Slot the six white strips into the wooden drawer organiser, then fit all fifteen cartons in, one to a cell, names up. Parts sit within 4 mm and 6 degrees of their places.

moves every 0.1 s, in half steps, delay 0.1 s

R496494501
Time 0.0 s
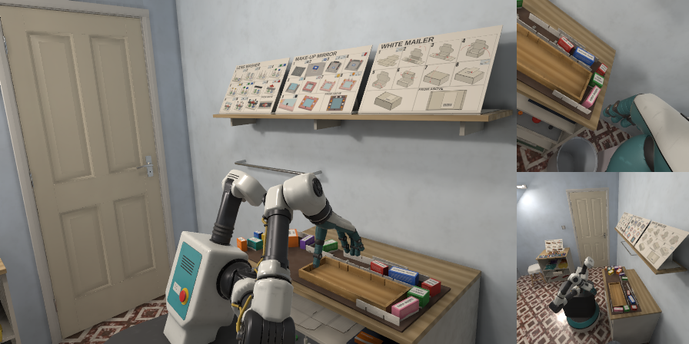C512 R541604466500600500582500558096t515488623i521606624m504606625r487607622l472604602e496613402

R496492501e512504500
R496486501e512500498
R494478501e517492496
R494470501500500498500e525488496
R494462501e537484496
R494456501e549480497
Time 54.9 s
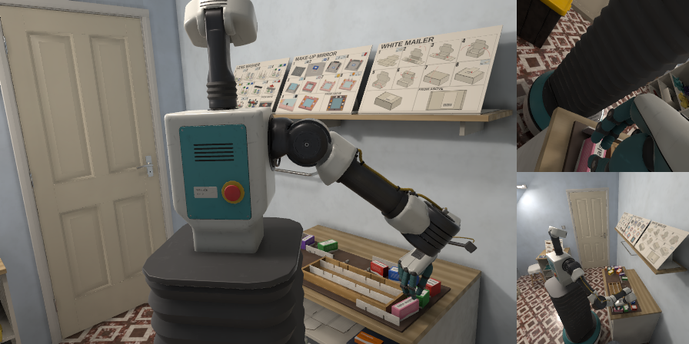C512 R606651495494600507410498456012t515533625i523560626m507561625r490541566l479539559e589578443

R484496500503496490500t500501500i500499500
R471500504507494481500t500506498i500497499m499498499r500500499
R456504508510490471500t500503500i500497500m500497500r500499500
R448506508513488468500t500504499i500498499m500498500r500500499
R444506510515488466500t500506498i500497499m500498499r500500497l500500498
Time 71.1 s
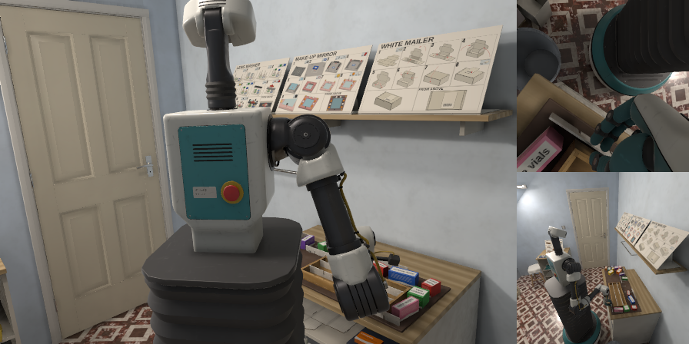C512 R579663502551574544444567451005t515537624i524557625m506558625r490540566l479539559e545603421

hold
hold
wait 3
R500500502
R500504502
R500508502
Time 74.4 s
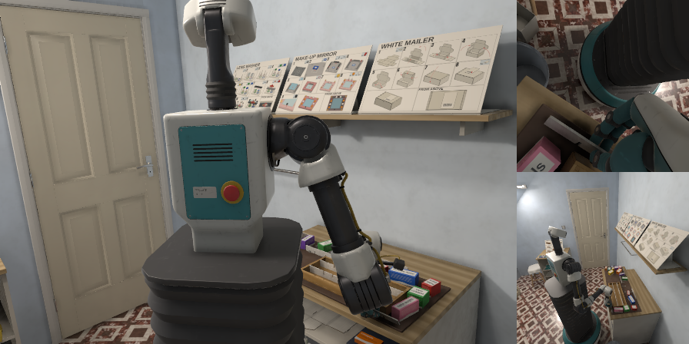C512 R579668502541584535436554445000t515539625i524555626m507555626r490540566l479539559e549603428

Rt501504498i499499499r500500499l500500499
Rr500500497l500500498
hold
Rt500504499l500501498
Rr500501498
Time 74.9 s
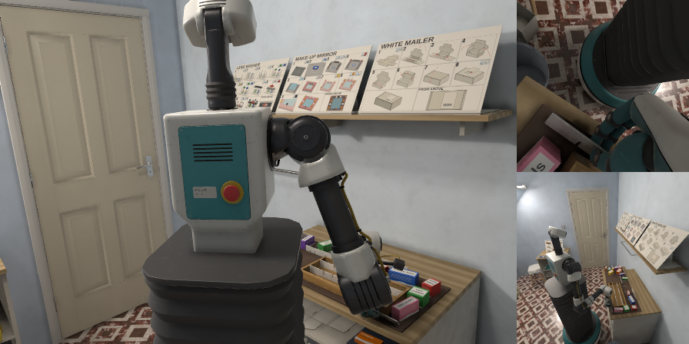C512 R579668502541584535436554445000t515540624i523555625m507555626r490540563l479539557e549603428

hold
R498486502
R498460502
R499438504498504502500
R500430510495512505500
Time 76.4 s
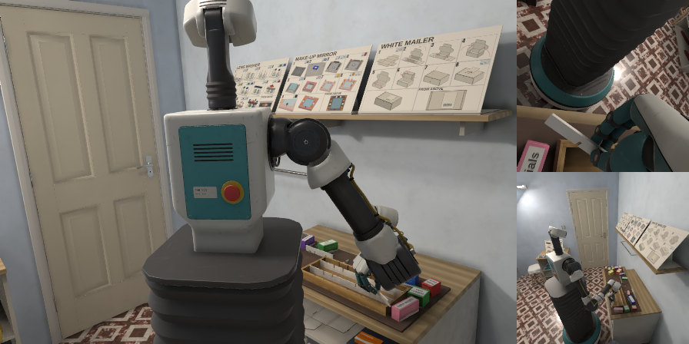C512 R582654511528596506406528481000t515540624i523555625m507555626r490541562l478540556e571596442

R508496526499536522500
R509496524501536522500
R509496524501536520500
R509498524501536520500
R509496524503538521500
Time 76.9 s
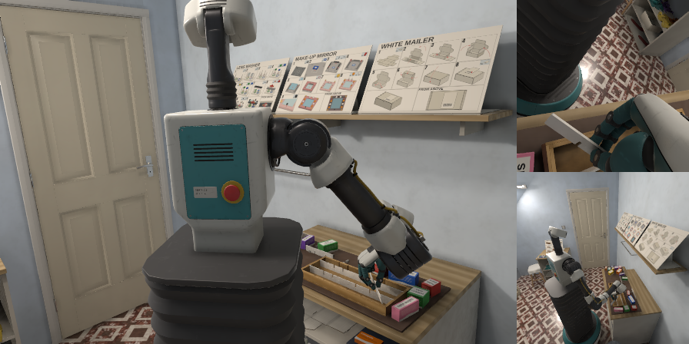C512 R584654517512599499401512510000t515540624i523555625m507555626r490541562l478540556e577591445

R507498523505538521500
R507496521507536519500t500503499m499497498l501500499
R507498521507536519500
R507498519509536520500
R507498521509536520500
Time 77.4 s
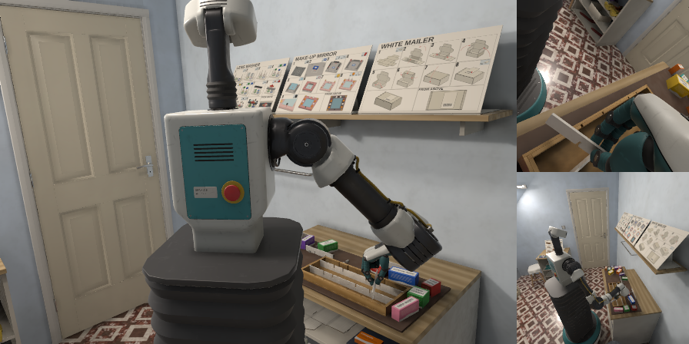C512 R585654522495600502408495539000t515539624i523555625m506554625r490541561l479540556e582587444

R507498521511536518500m500499500
R505498521512536516500
R505502519512536516500
R505504519512534516500
R506510517512532514500
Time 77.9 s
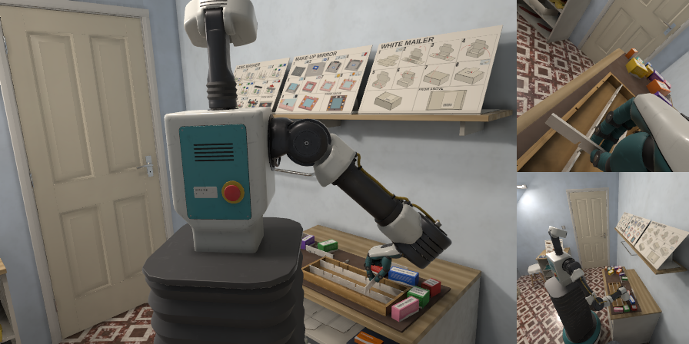C512 R587654528482597515427476564000t515540624i523555625m506554626r490541561l479540556e584584440

R504518513511526510500
R500520510509518505500
hold
R498504502
hold
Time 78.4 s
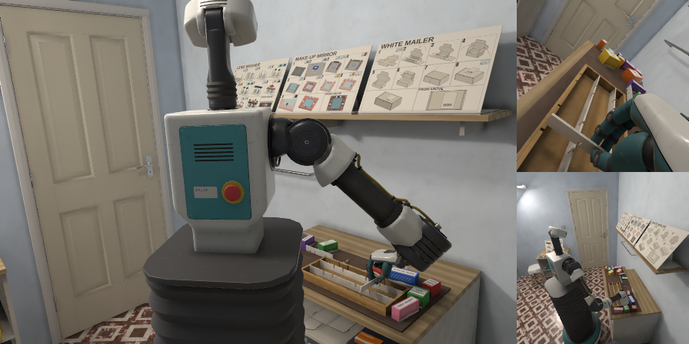C512 R588658530480595523437469572000t515540624i523555625m506554626r490541561l479540556e583585439

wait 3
R498496500
R496494499
hold
R498496500
hold
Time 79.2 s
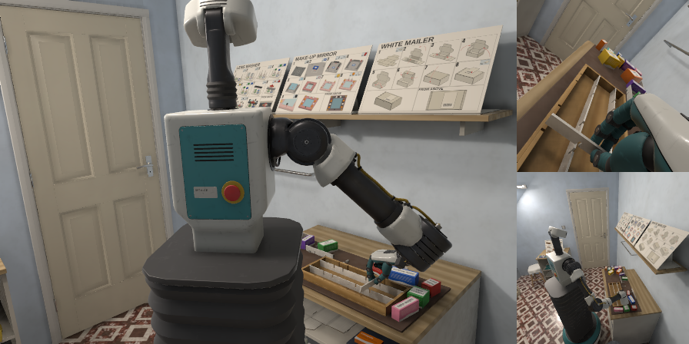C512 R588658530480595523437469571000t515540624i523555625m506554626r490541561l479540556e583585439

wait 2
R498500500502498502500
R500502500503496505500
R500504500505494505500
R502502502507492505500
R500504502
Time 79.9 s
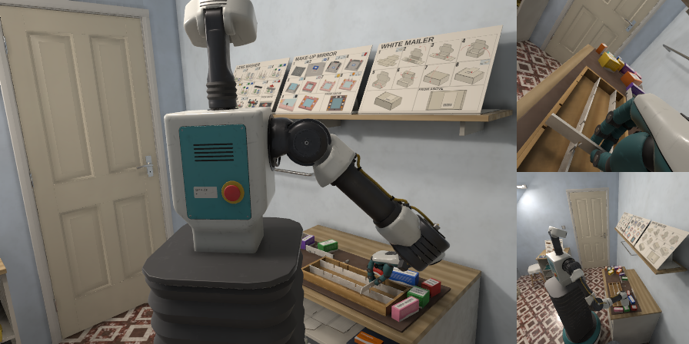C512 R588659530476594526436465568000t515540624i523555625m506554626r490541561l479540556e583586441

R500504500
R498504498
R499502496
R501500496498500498500
R502500498495500495500
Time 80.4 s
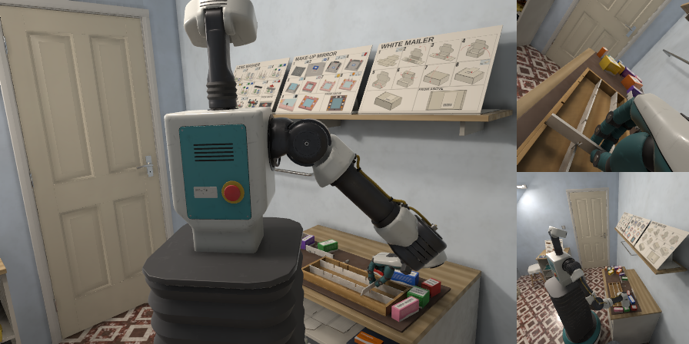C512 R588660529475593526435464567000t515540624i523555625m506554626r490541561l479540556e582586442

R497500504488500488500
R489500506480500483500
R487498508477500478500
R489500508475500478500
R490502511479500481500
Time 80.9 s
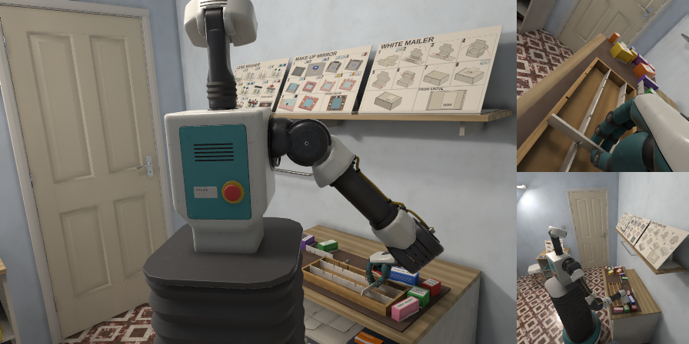C512 R588661530488598512432483571000t515540624i523555625m506555626r490541561l479540556e579589443

R493504509482502483500
R495502505490502488500
hold
hold
hold
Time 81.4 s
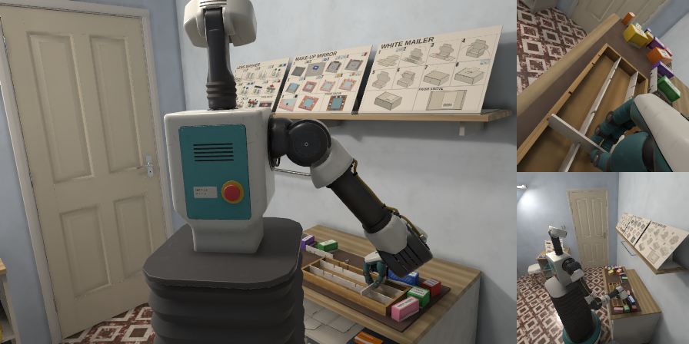C512 R587662531495600504431494572000t515540624i523555625m506555626r490541561l479540556e576592444

R498504502498498500500
R496512501496500497500
R496518501
R496518499498500498500t500503499
R498512500498500498500t500501500i500499500m500499500
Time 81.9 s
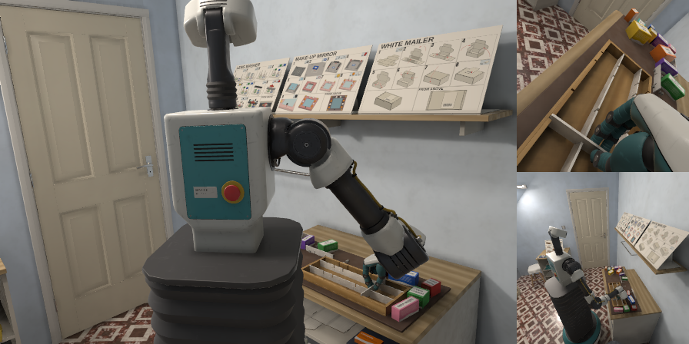C512 R587665531496600502431496572000t515540624i523555625m506555626r490541561l479540556e574594446

Rt500499500i500501500m500501500
Rt500497500i500503500m500503500
Rt500495500i500505500m500505500
hold
Ri500502500m500503500r500500502l500500502
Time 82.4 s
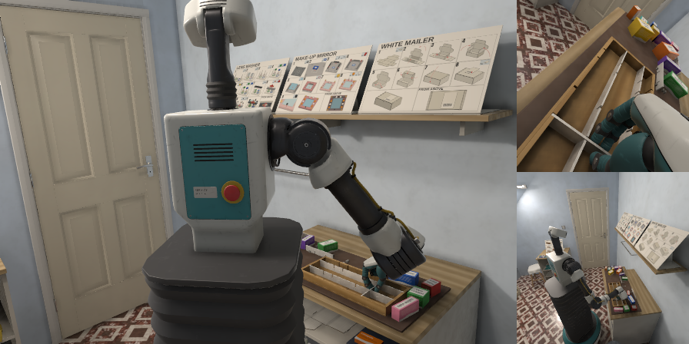C512 R587666531497600501431497573009t515535624i523560625m506559626r490541561l479540556e573594447

Rl500499502
Rl500499503
Rt500499500r500500502l500500502
Rr500500502l500500502
hold
Rr500499501
hold
R498482502
R500454502500502500500
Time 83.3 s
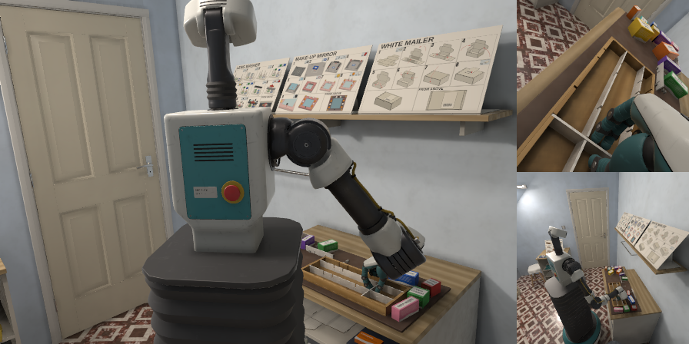C512 R587666531497600501431497573011t515533624i523560625m506560626r490540566l479539560e574594447

R504438511500510500500
R514446524500524500500
R521466538500536500500
R524482544500542498500
R523492546500544498500
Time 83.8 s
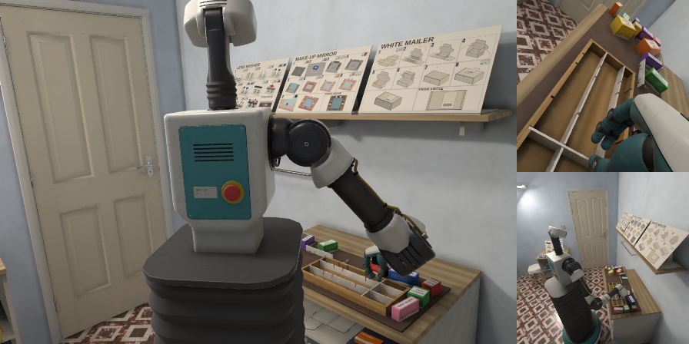C512 R590656536497600502444497583011t515533624i523560625m506560626r490540566l479539560e577591445

R523496546500544498500
R526496544500544498500
R526496544500544498500
R526498544500544498500
R526498544500544500500
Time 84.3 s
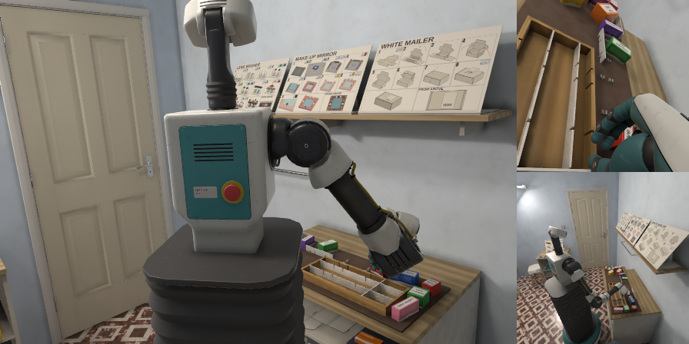C512 R597655546499600502477498597011t515533624i523560625m506560626r490540566l479539560e571596452

R524496544500544500500
R524496544498544498500
R523496546498544498500
R524496544498542498500
R526496544500544498500
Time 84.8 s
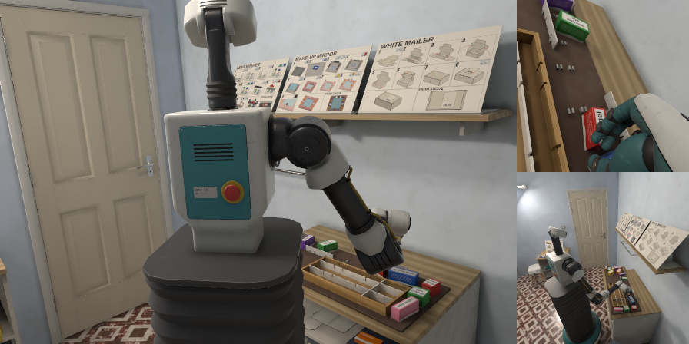C512 R603655557499600501512499599011t515533624i523560625m506560626r490540566l479539560e565598463

R526496544500544498500
R526498544500544498500
R524498542498542498500
R524498542498544500500
R524496544500544500500
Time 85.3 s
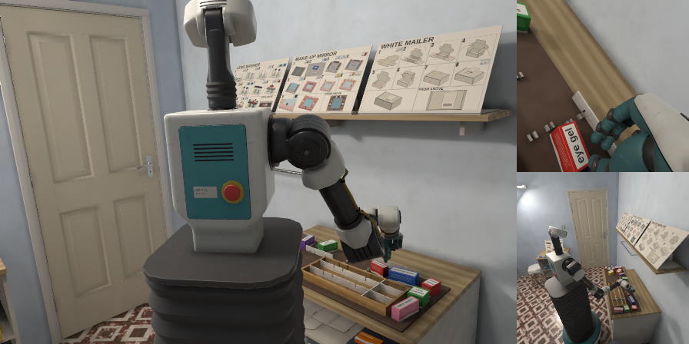C512 R610656567500600501546500589011t515533624i523560625m506560626r490540566l479539560e559597478

R526498542500544498500
R524504542500542498500
R521514536498536498500
R516528527500528500500
R508530513500516498500
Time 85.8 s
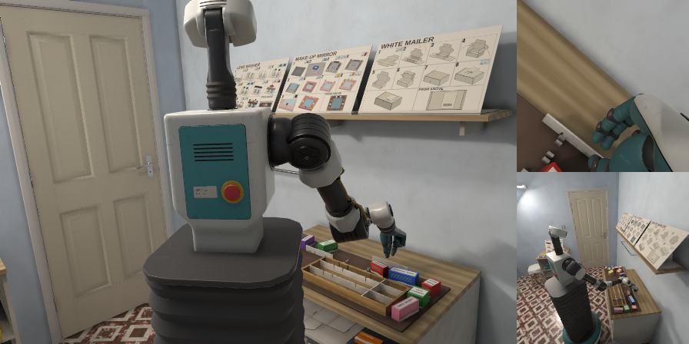C512 R616658577500600500572500569012t515533624i523560625m506560626r490540566l479539560e556588496

R501518504500508498500
R498502500
hold
hold
hold
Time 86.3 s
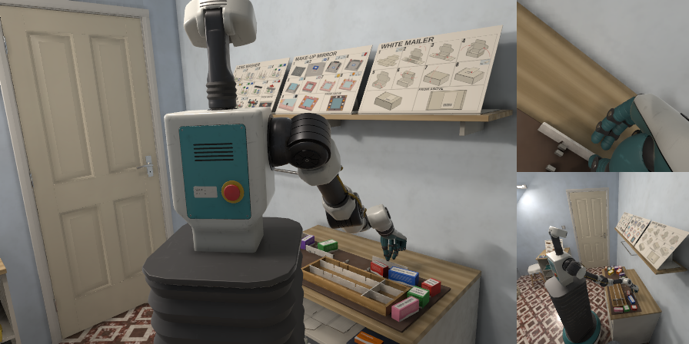C512 R616661578500600500576500565012t515533624i523560625m506560626r490540566l479539560e555585500

hold
hold
R497494495
hold
hold
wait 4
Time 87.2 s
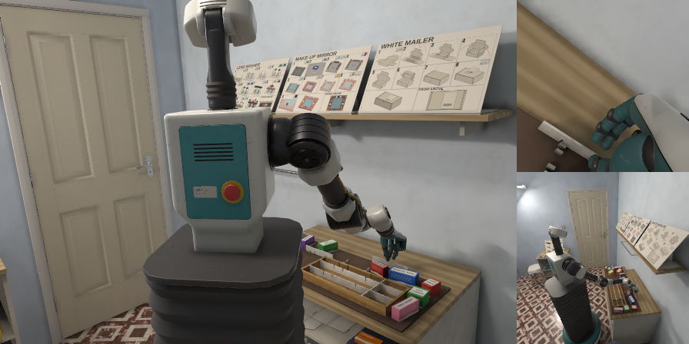C512 R616661578500600500576500565012t515533624i523560625m506560626r490540566l479539560e555586499

R496496499
hold
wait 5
R498474498
R498452498
R499438496500498500500
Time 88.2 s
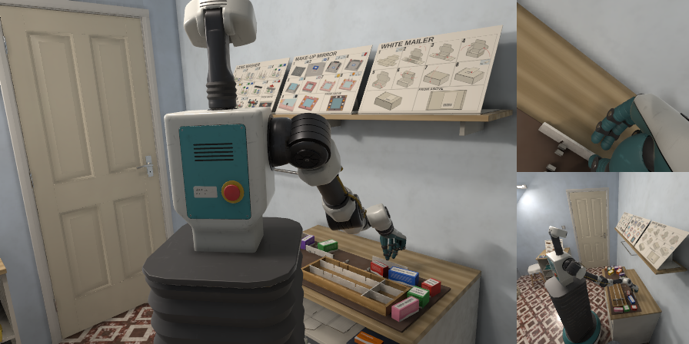C512 R616658579500600500576500565012t515533624i523560625m506560626r490540566l479539560e555588497

R497446495
R496464497
R496482499
hold
hold
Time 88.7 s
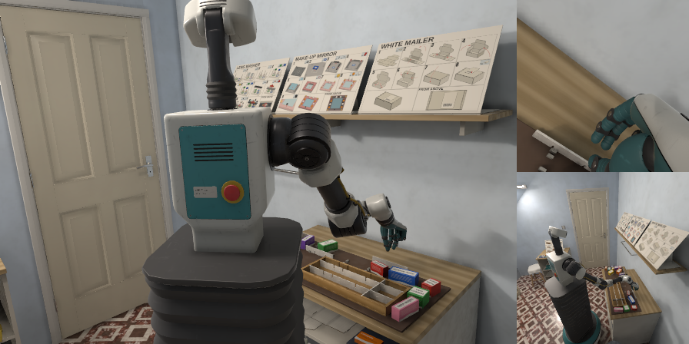C512 R616651578500600500575500566012t515533624i523560625m506560626r490540566l479539560e556590494

hold
B502502499
B507507497
B515515495
B523523493
B531530491
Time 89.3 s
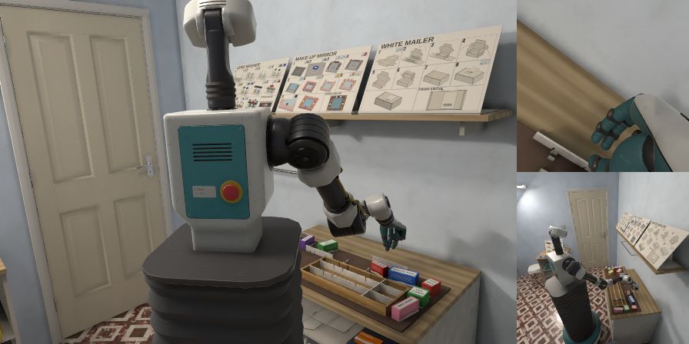C512 R615651580500600501576500565012t515533624i523560625m506560626r490540566l479539560e552590499

B537536488
B542541486
B546545485
B548547485
B549548485
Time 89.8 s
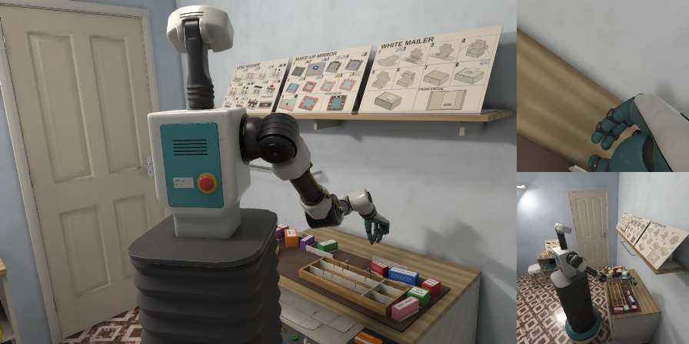C512 R604651599500600500579500562012t515533624i523560625m506560626r490540566l479539560e538590521

B548547485
B545544486
B542541486
B537536488
B530530490
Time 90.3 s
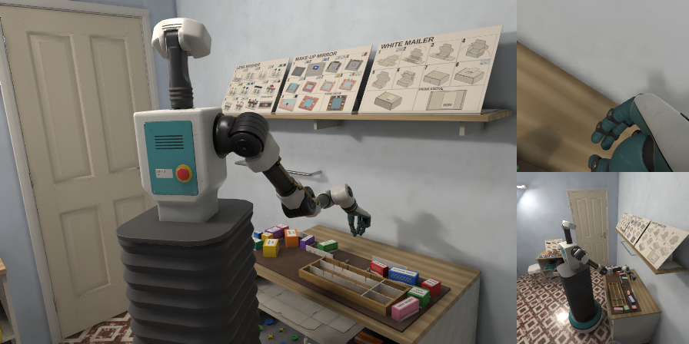C512 R593651620500600500582500558012t515533624i523560625m506560626r490540566l479539560e524590545

B522522493
B515515495
hold
hold
hold
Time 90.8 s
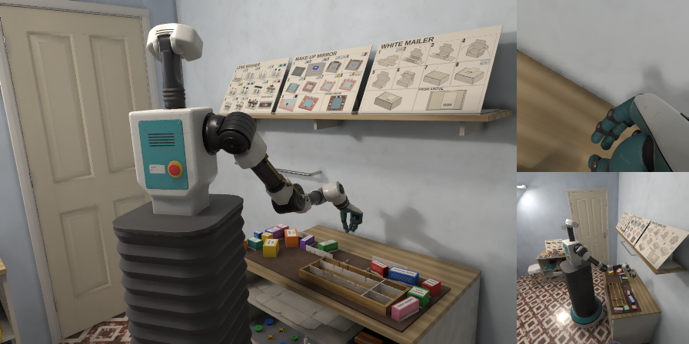C512 R590651628500600500583500556012t515533624i523560625m506560626r490540566l479539560e520590551

hold
hold
hold
hold
hold
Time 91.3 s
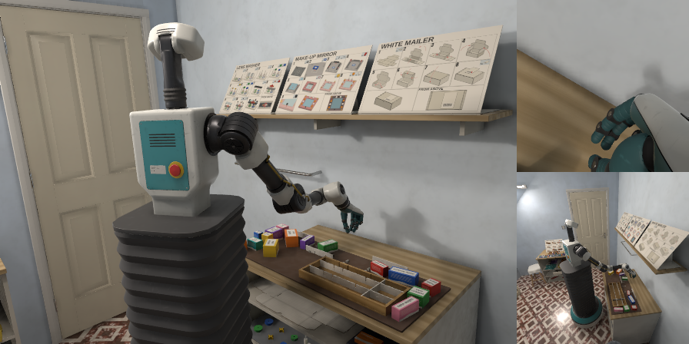C512 R590651628500600500583500556012t515533624i523560625m506560626r490540566l479539560e520589552

hold
hold
hold
hold
R510496473500498500500
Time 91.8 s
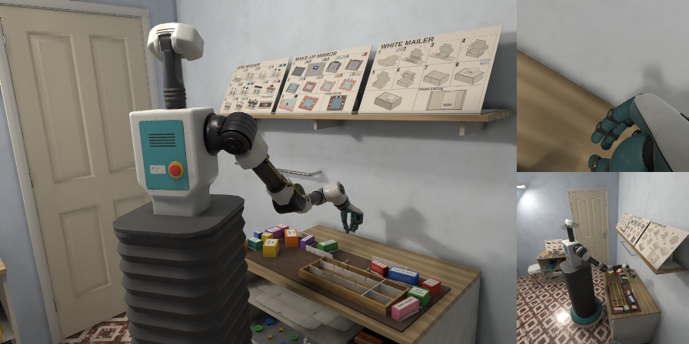C512 R590651627500600500583500556012t515533624i523560625m506560626r490540566l479539560e520589552

R527498445500496500500
R545504414500494500500
R554508401500492500500
R557510391500492500500
R557510393500492500500
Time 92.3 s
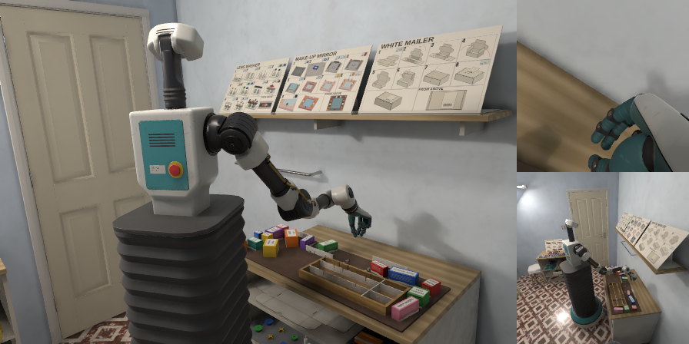C512 R600653609500600500580500560012t515533624i523560625m506560626r490540566l479539560e527593535

R557506393500492500500
R557504393500492500500
R554508395500492500500
R549516406500494500500
R537530427500496500500
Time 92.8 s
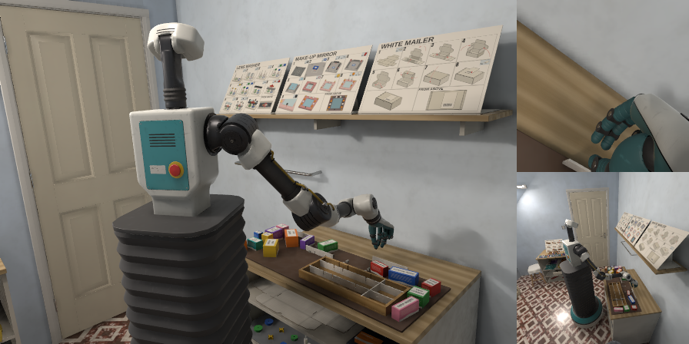C512 R612656587500600500576500564012t515533624i523560625m506560626r490540566l479539560e537590515

R523534453
R510526477500498500500
hold
hold
hold
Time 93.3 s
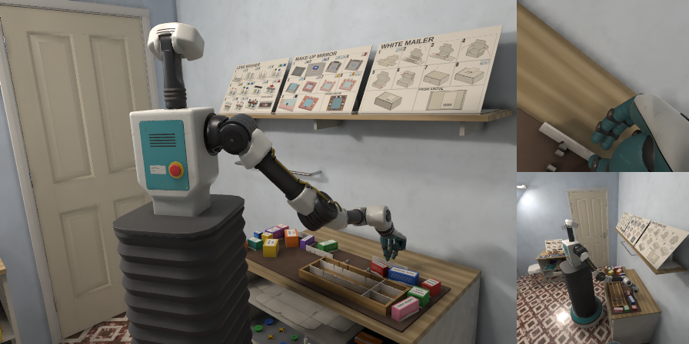C512 R616661579500600500575500566012t515533624i523560625m506560626r490540566l479539560e538589515

hold
hold
hold
R496498501
hold
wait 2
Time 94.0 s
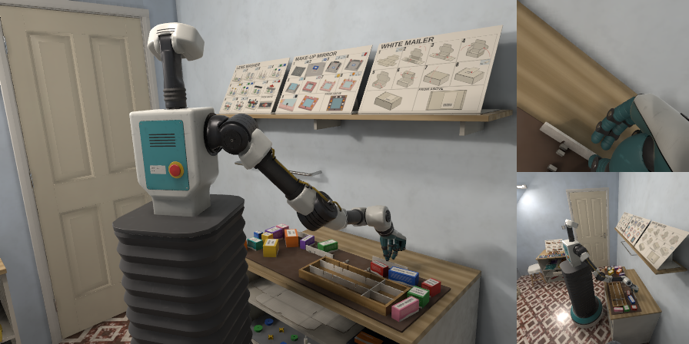C512 R616662579500600500575500566012t515533624i523560625m506560626r490540566l479539560e538589515

R500508500
R500520500
R498528500
R496526499
R498516500
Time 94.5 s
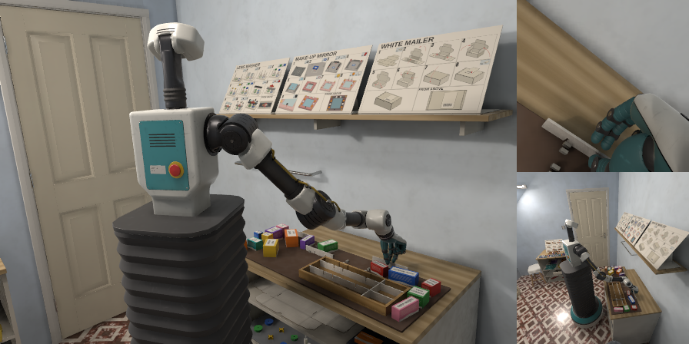C512 R617667579500600500575500566012t515533624i523560625m506560626r490540566l479539560e537590519

R498504500
hold
Rt500505500i500495500m500494500
hold
Rt500505500i500495500m500494500
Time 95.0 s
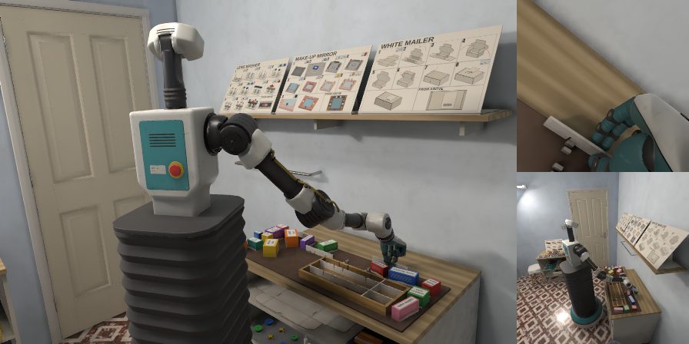C512 R617668579500600500575500566004t515537624i523557626m506556626r490540566l479539560e537589521

Rt500505500i500495500m500494499
Rt500505500i500495500
Rt501503499i500499499m500498499
Rt501504498r500501498l500500498
hold
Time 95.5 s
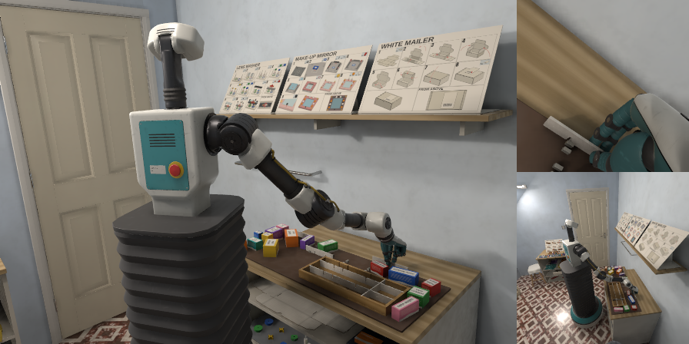C512 R617668579500600500575500566000t515538625i524554625m506553626r490540565l478539559e537589521

Rr500500497l501500497
Rr500500498
R496480499500502500500
R494450497
R487428490498510500500
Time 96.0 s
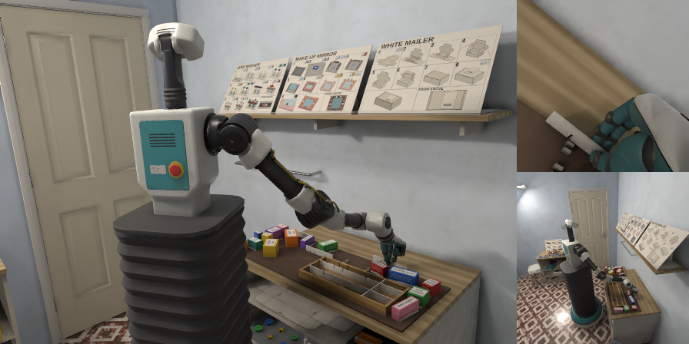C512 R617665579500600500576500565000t515539624i524555625m506553626r490541562l479539556e537590518

R477424478497524504500
R468442469497534506500
R465464464497540508500
R463484464495542507500
R465494466497542510500
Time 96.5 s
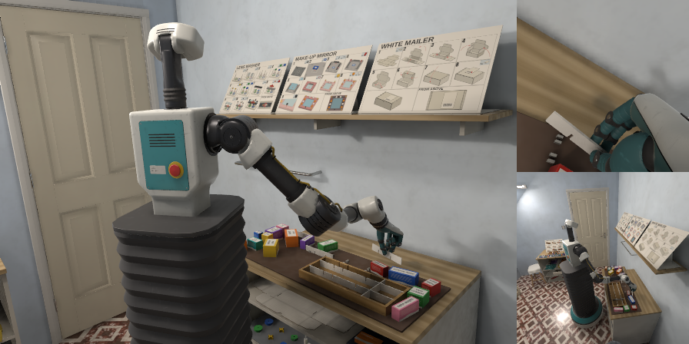C512 R610653572496600498590505544000t515539624i524555625m506553626r490541562l479539556e537589502

R465496466497542510500
R465498464497542510500
R463498464497542508500
R463498464499542508500
R465498464499542508500
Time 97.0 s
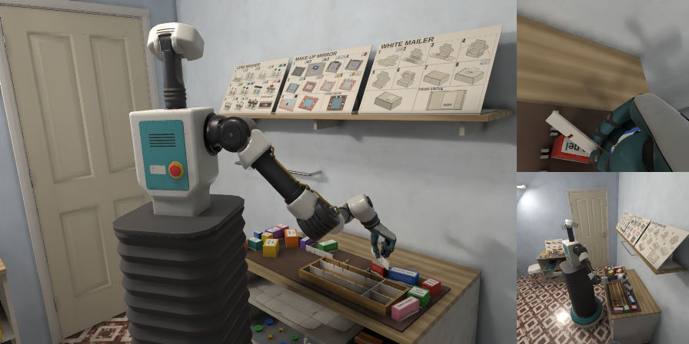C512 R602654564489599499599511511000t515539624i524555625m506553626r490541562l479539556e535589496

R465496464498542510500
R465496464500542510500
R465498464501542508500
R465498464501542508500
R463498464501542508500
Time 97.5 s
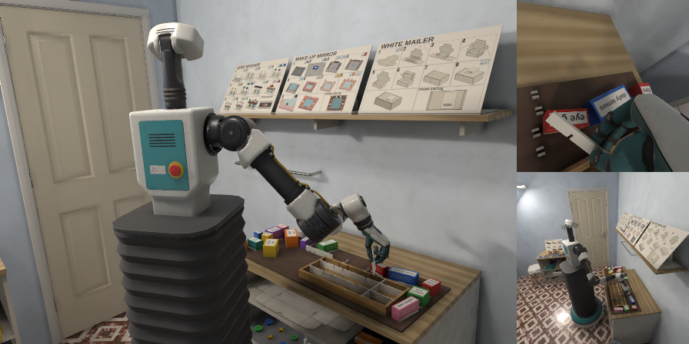C512 R593653555482598506595519474000t515539624i524555625m506553626r490541562l479539556e535588490

R463496462503542509500
R463498462503540509500
R465498462503540509500
R463498464503542509500
R465500464505542509500
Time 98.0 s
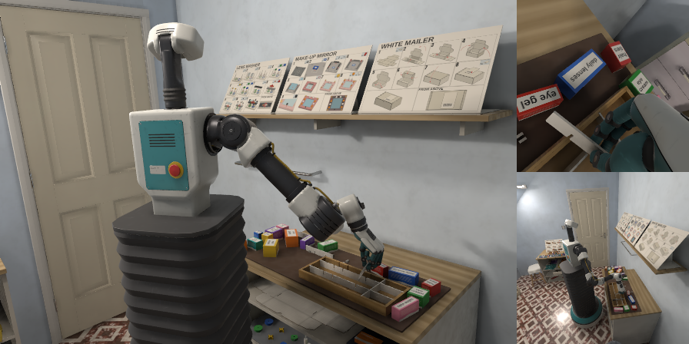C512 R585654547479597514581525447000t515539624i524555625m506553626r490541562l479539556e537583483

R465504466505540509500
R470512469505534507500
R475522476503526505500
R484524485502518502500
R491516495
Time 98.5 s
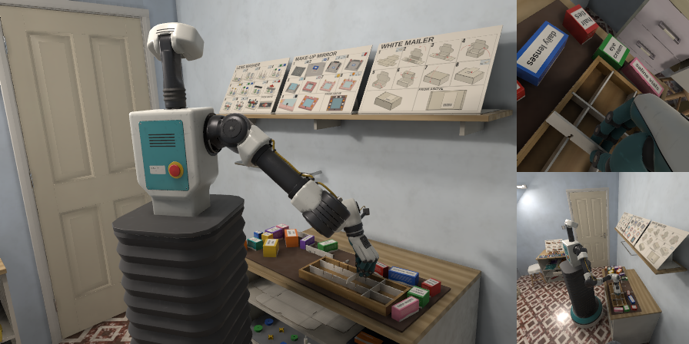C512 R579658541480595523564531429000t515539624i524555625m506553626r490541562l479539556e537580478

hold
hold
hold
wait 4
R499498504498498500500
R499500504494494497500
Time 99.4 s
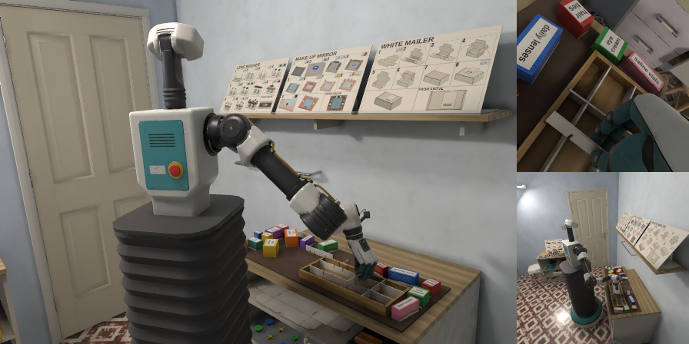C512 R579658541480595523563530429000t515539624i524555625m506553626r490541562l479539556e536581478

R499502504493490495500
R499504504491488495500t499503499m500498499r500501499l500501499
R497504504493492495500
R498504502
R500504500
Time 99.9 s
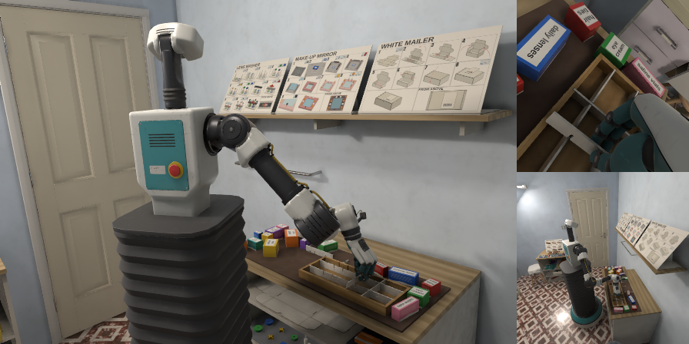C512 R579660541482597516569524432000t515539624i524555625m506553626r490541561l479540556e532586481

R502502498
R502502498498500498500
R500500498495500495500
R498500502489500490500
R495500507484500485500
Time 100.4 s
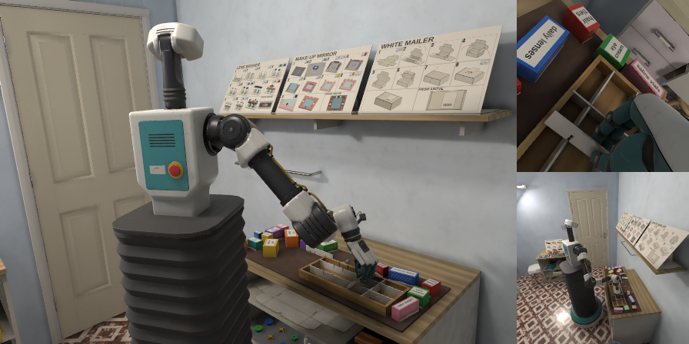C512 R579661540485598513569520431000t514539624i524555625m506553626r490541561l479540555e530589482

R492502511479500481500
R488502510477500478500
R488502510477500478500
R491504509481500481500
R495502507486500488500
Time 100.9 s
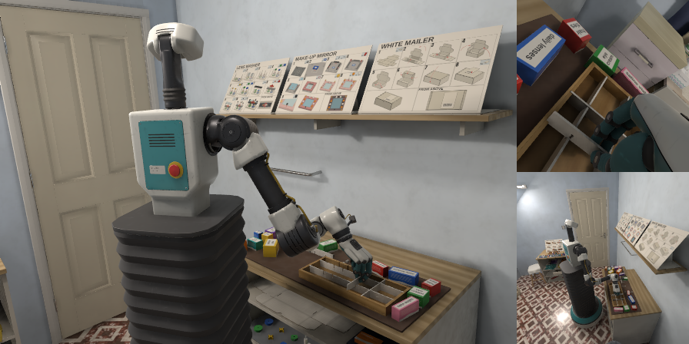C512 R578662542500600496571498429000t514539624i524555625m506553626r490541561l479540555e518600493

R497500504491500493500
R498498502
hold
Rt501503499
hold
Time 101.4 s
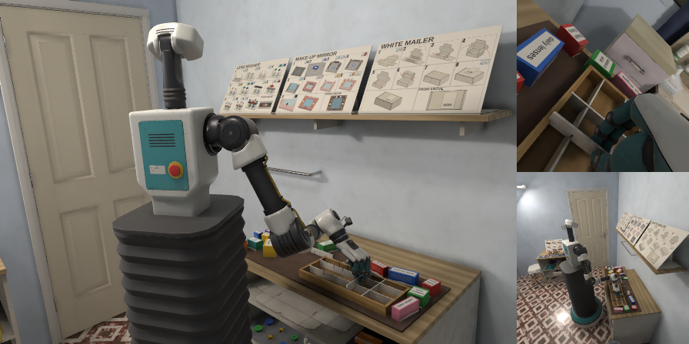C512 R578662542503600492571493430000t514539624i524555625m506553626r490541561l479540555e516602496

R500502502
R500508502502500500500
R498514500
R498514500502500502500
R498514500
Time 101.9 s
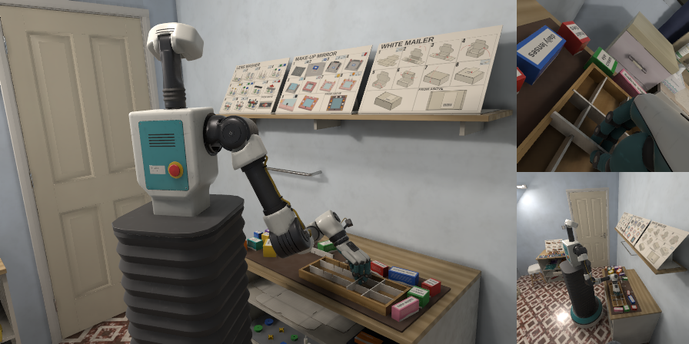C512 R578665542502600493571494430000t515539624i524555625m506553626r490541561l479540555e515602496

R500512502
R498508502t500501500i500499500m500499500
Rt500499500i500501500m500501500
Rt500497500i500504500m500504500
Rt500495500i500505500m500505500
